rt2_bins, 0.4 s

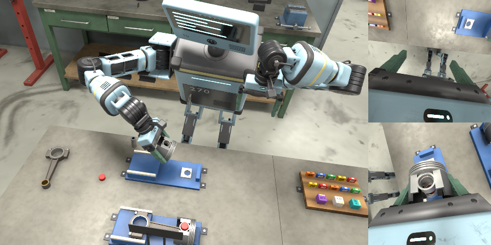R 510 -98 970, 0 57 -82, 100 0 0, 81. L 390 186 1151, 0 0 -100, 0 -100 0, 110. Base. Camera 1157 93 1774, -70 -14 -70, -24 97 5

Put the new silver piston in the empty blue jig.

0 132 194 108 189 128 146 90 128 128 128 128 128 128 0 128 128 128
